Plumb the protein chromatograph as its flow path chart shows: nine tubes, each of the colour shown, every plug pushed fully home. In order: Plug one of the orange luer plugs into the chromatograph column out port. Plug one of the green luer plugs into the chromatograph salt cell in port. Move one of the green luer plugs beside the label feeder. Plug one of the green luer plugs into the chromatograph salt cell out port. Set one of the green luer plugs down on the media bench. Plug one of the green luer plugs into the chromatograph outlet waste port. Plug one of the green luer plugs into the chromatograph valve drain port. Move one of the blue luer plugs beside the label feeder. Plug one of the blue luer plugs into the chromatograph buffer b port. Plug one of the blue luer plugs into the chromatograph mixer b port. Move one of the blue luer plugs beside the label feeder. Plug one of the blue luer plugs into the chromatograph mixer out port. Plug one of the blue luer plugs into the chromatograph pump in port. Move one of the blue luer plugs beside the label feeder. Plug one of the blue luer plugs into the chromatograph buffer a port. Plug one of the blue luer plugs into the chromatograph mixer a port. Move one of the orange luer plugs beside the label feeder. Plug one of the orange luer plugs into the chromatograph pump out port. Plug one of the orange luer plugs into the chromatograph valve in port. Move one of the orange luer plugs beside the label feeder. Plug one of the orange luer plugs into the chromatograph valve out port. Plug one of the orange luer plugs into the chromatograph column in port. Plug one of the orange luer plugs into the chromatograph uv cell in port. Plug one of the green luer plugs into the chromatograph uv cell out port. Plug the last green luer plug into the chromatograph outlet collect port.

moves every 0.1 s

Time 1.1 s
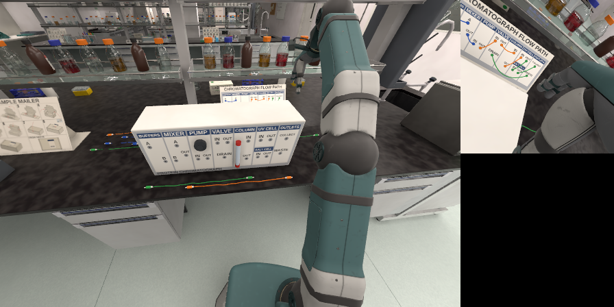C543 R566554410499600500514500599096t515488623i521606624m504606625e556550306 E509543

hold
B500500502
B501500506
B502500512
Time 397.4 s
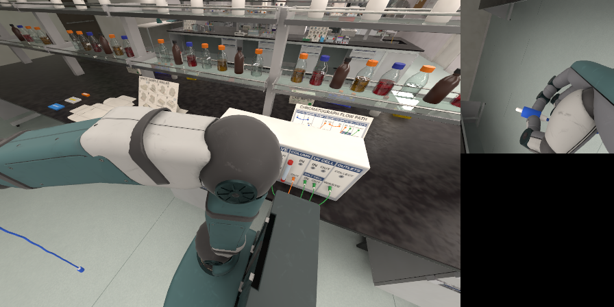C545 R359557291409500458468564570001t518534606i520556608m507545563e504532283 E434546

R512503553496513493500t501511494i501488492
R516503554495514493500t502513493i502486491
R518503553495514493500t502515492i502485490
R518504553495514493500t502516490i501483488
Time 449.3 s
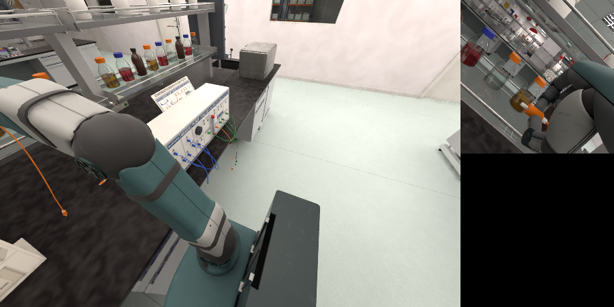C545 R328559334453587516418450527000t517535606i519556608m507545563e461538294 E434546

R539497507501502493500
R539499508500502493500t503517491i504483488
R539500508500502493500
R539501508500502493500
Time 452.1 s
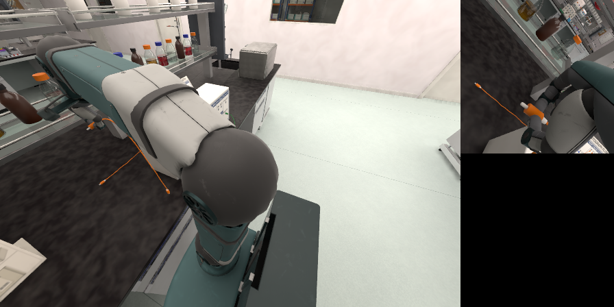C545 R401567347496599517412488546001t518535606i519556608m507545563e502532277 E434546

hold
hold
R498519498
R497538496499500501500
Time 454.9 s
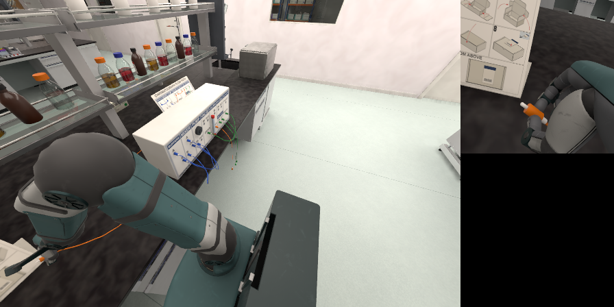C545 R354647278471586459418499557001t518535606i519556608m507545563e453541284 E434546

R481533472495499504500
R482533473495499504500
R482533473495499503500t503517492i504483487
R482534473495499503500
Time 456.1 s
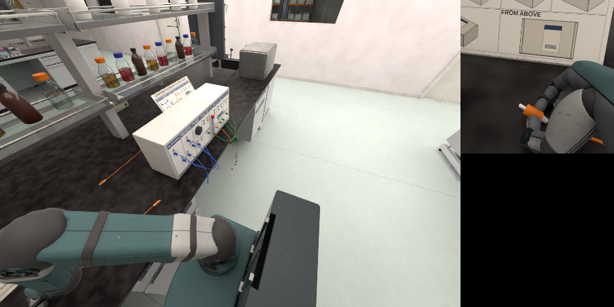C545 R334686247468577445414500551001t518534606i519556607m507545563e420572271 E434546

Rt500497501i500503500
Rt500495501i500505500
Rt499493500i499509500m500499505
R500500500t499492501m500498507
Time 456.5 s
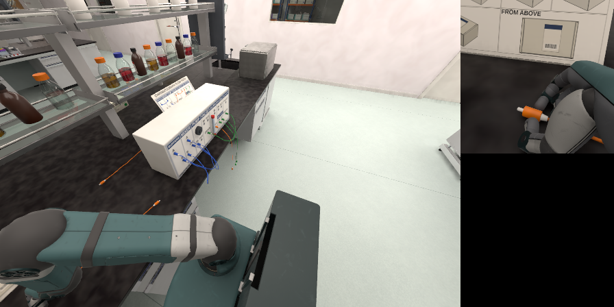C545 R334687247468577445414500551008t519530607i518562608m507545564e420572271 E434546

Rt498493500i499504500m500498507
Rt498495499m500500506
Rt499499499m500500505
Rt499504499i500497499m500500503
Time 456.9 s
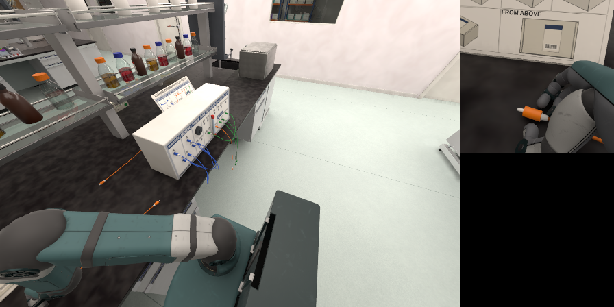C545 R334687247468577445414500551016t517524606i518566608m507544572e420572271 E434546

Rt501509498i501494497m500500499
R500499500t501513497i502490496m500500497
R500494500m500500497
R501489501t500497502i499505503m499500502
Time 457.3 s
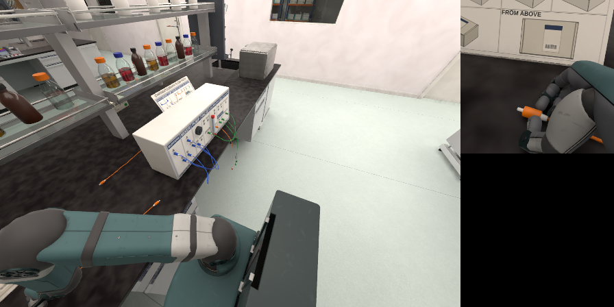C545 R334686247468577445414500551002t518534604i519559605m507543571e421571271 E434546

R503489505501500500500t499494502i498508503m500500502
R506493509502500499500t499493502i498508503m500500502
R507495511t500497501i500503501m500500502
R508495511502501499500
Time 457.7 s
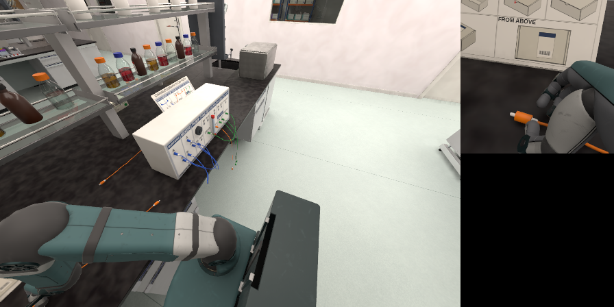C545 R336682250468578446414500551012t517528606i517567608m506543573e423567273 E434546

R508494511502500499500i500499500
R507495510502500499500
R504497507
hold
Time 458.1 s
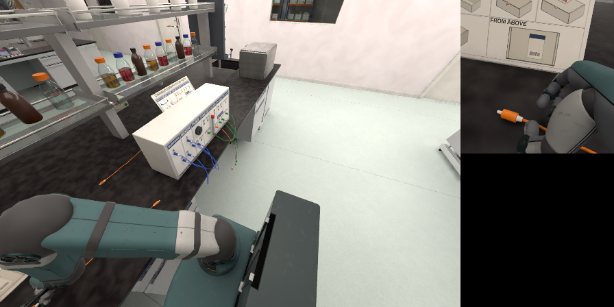C545 R339680254469580449414499552011t518528607i517566608m506543574e425564275 E434546

hold
hold
R494505492500499500500
R488510485500498500500
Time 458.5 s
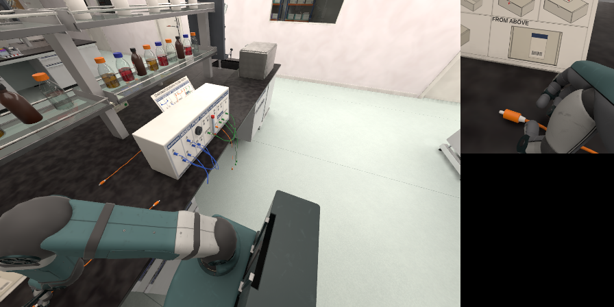C545 R337682252469580448414500551011t518528607i517566608m506543574e424565274 E434546

R487514483500497500500
R490514486
R494511492500499500500
R498507497t500505500i501495500
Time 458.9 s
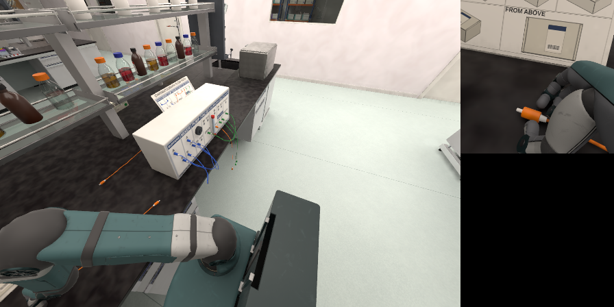C545 R333687248471580447412500548011t518528607i517566608m506543574e420572271 E434546

R500505500
R501506500i501495500
Ri500495500
Ri500495500
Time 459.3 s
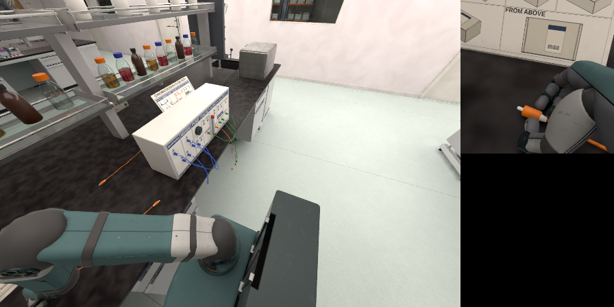C545 R333687248470580447412499548005t519532607i518561608m506543574e420572271 E434546

Rt499502500i500495500
Rt499503500i500495500
Rt499504500i501495500
Rt499499500i500497500
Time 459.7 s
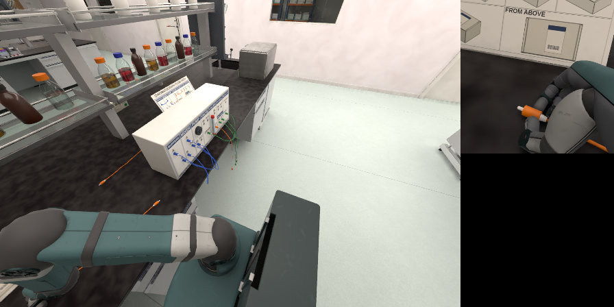C545 R333687248470580447412499548002t519533607i519558608m506543574e420572271 E434546

Rt499503498i500497498m500500499
Rt499506497i501494497m500500497
Rt499510496i501492496
Rm500500497
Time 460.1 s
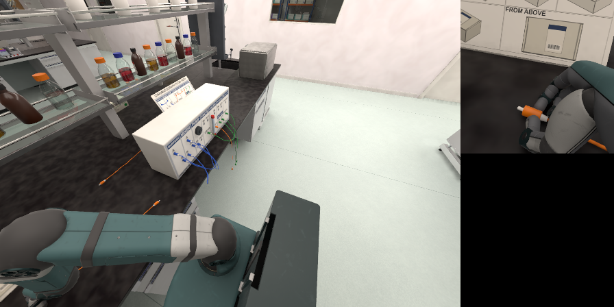C545 R333687248470580447412499548001t519534606i519557607m506543572e420572271 E434546

R501503500t500510495i502491495m500500497
R502496501t501516492i503486492m500500497
R503486503499501500500t501517491i503484491m500500497
R505470507496504502500t501516492i502485491m500500497
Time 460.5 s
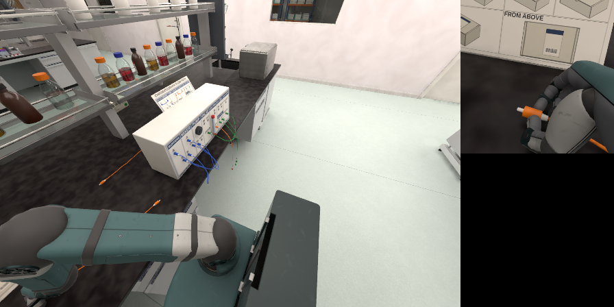C545 R334683249470579447413500549000t518535606i519557608m506543568e422570272 E434546

R507460510494506503500t501512494i502488493m500500497
R509455513491508503500t501508496i501492496m500500497
R511453514489510504500t501510495i501490494m500500497
R512453515487511505500t501512493i500489493
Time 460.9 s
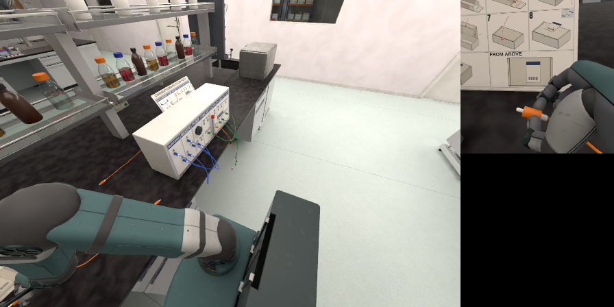C545 R338663254458569441420503560000t518535606i520557608m506544565e431557275 E434546

R512455516487511505500t502513492i502487492m500501498
R512455516486511505500t502515491i501486491
R512455516486511505500t503517490i503484489m500501499
R513454517486510505500
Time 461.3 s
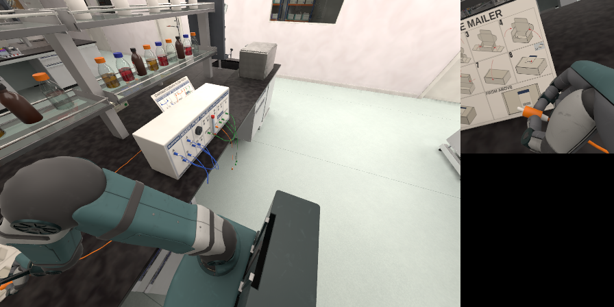C545 R342646260445555437429510570000t518535606i519557608m506544563e444546279 E434546

R514453518486510505500
R514453519487510504500t502517490
R514454520487509504500
R514454520488509504500
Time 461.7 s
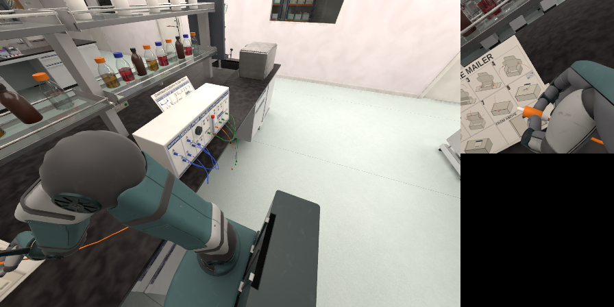C545 R348623269431536437441522577001t518535606i519557608m506545563e461537282 E434546

R515454520488509505500
R516454521489509505500
R516455521489508504500
R515455522489508504500
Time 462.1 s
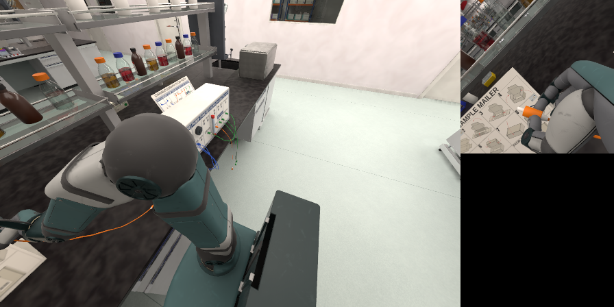C545 R354602278422521442449531580001t518535606i519557608m506545563e479532284 E434546

R514454522489508504500
R512454521489508504500
R510453519489508504500
R506451518489507503500
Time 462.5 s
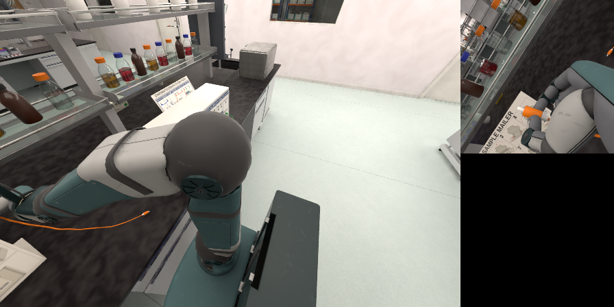C545 R359584286415509448455541580001t518535606i519557608m506545563e495531283 E434546

R502450516489507503500
R498452514489506502500
R496455512489505502500
R495463509491504502500
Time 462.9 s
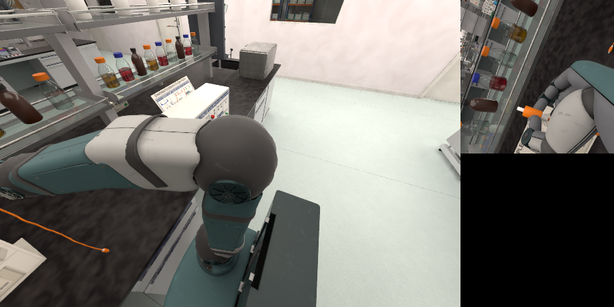C545 R358561292410497456461553575001t518535606i519557608m506545563e503532282 E434546

R495473506494503501500
R497485504
R499495502499501500500t502516491i503485490
Rt501511494i502488493m500501499
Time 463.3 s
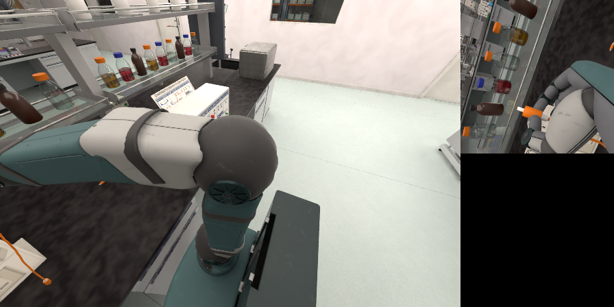C545 R357556294409495458463556574001t518535606i519557608m506545563e503532282 E434546

Rt501507497i502492496
hold
hold
Rt502508496
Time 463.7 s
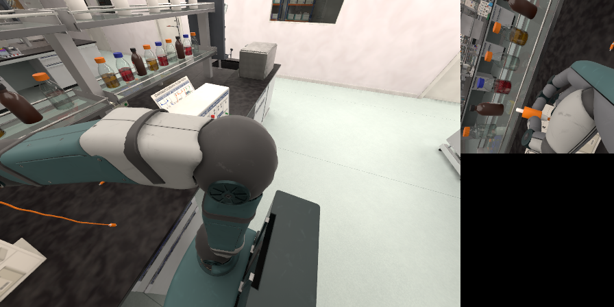C545 R357556294409495458463556574001t517534606i520556608m506546562e503532282 E434546

hold
hold
hold
hold
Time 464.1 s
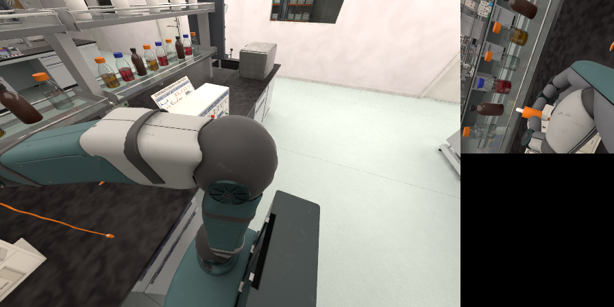C545 R357556294409495458463556574001t517534606i520556608m506546562e503532282 E434546

hold
hold
hold
hold
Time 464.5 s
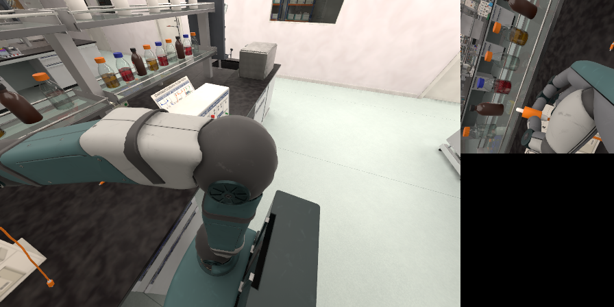C545 R357556294409495458463556574001t517534606i520556608m506546562e503532282 E434546

hold
hold
hold
hold
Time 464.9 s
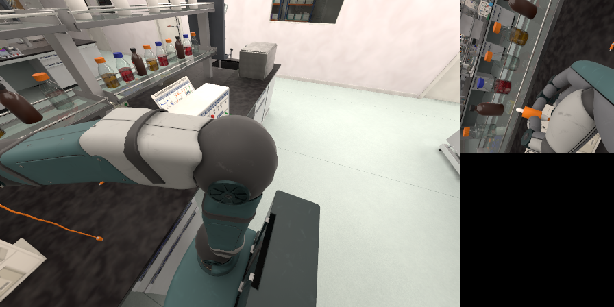C545 R357556294409495458463556574001t517534606i520556608m506546562e503532282 E434546

hold
Rt503508496m500499501
B500500503
B500500509
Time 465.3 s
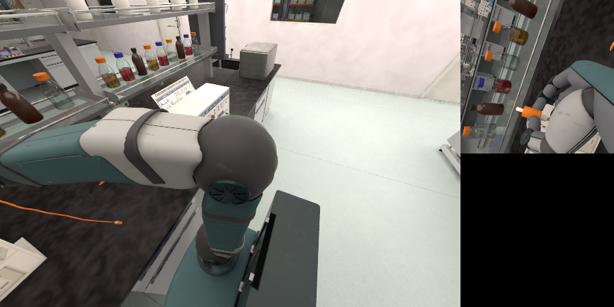C545 R357556294409495458463556574001t518534606i520556608m506545563e503532282 E434546

B499500516
B499500523
R500499499500500500500 B499500529
B499500536
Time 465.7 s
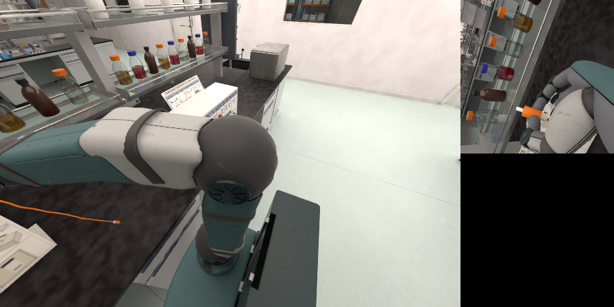C545 R357556294409495458463556574001t518534606i520556608m506545563e502532282 E434546

B498500542
R501500499 B498500547
B498500552
B498500558
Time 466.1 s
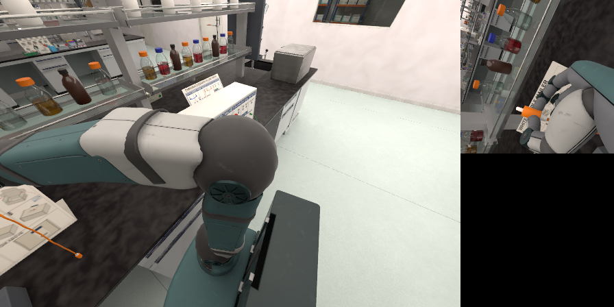C545 R357556293409495458463556574001t518534606i520556608m506545563e503532282 E434546

B497500563
R500500499 B497500567
B497500571
R500500500500500500500 B497500575
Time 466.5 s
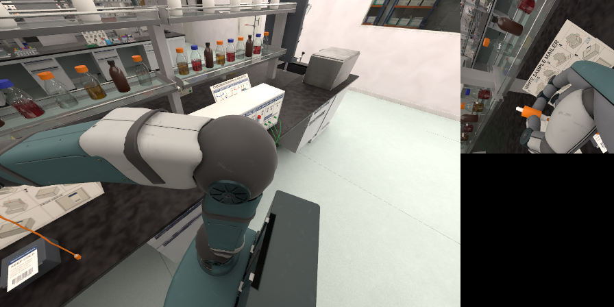C545 R357556293409495458462556574001t518534606i520556608m506545563e503532283 E434546

R500500500 B497500578
B496500581
B496500583
B496500585
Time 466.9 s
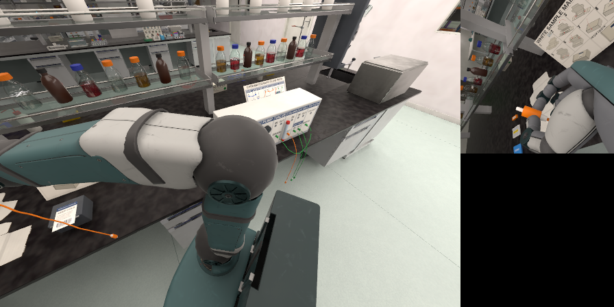C545 R357556293409495458462556574001t518534606i520556608m506545563e502532283 E434546

B497500586
B497500587
B496500587
B496500586
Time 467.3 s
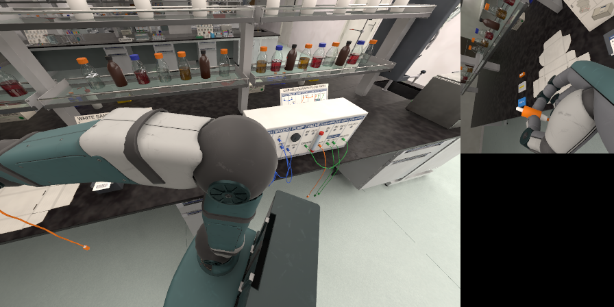C545 R357556293409495458462556574001t518534606i520556608m506545563e503532283 E434546

B496500586
B497500584
B497500582
B497500580
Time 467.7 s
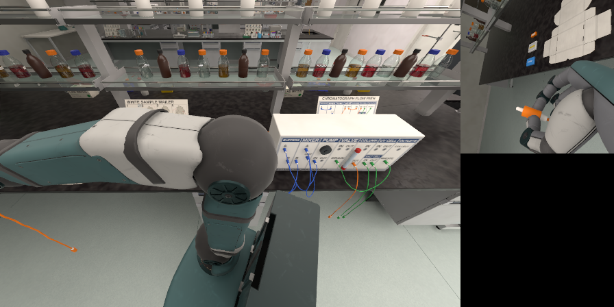C545 R357556293409495458462556574001t518534606i520556608m506545563e503532283 E434546

B496500577
B496500574
B497500570
B498500566
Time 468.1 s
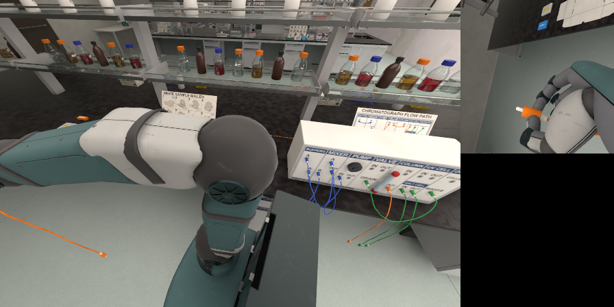C545 R357556293409495458462556574001t518534606i520556608m506545563e502532283 E434546

B497500560
B497500555
B498500550
B498500545
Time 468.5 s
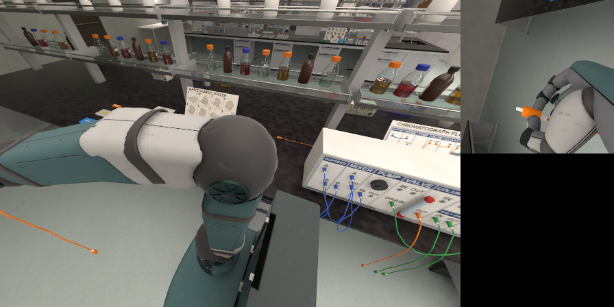C545 R357556293409495458462556574001t518534606i520556608m506545563e502532283 E434546

R499500501 B498500538
B499500532
B499500526
B499500520
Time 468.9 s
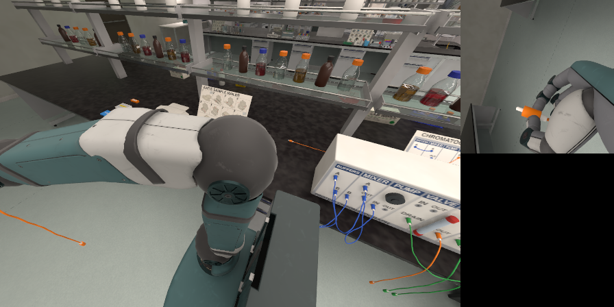C545 R357556293409495458463556574001t518534606i520556608m506545563e503532282 E434546

B499500513
R501500501 B500500506
hold
hold
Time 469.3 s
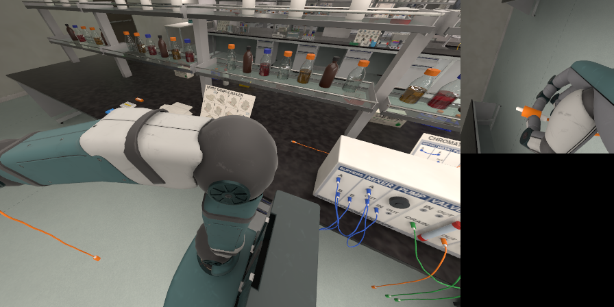C545 R357556294409495458463556574001t518534606i520556608m506545563e503532282 E434546

hold
hold
hold
hold
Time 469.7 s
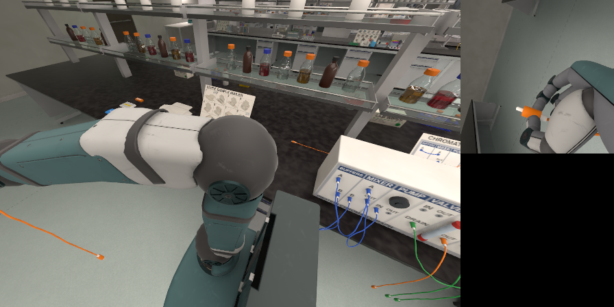C545 R357556294409495458463556574001t518534606i520556608m506545563e503532282 E434546

hold
hold
B495500500
B487500499
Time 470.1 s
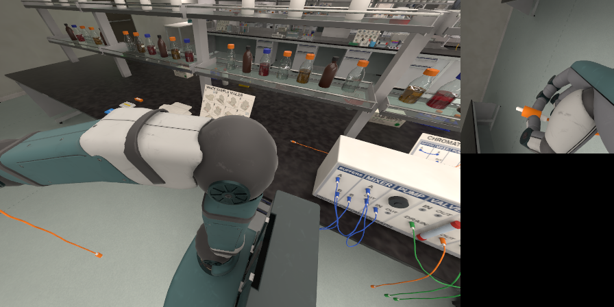C545 R357556294409495458463556574001t518534606i520556608m506545563e503532282 E434546

B477500497
B467500496
B459500495
B451500494
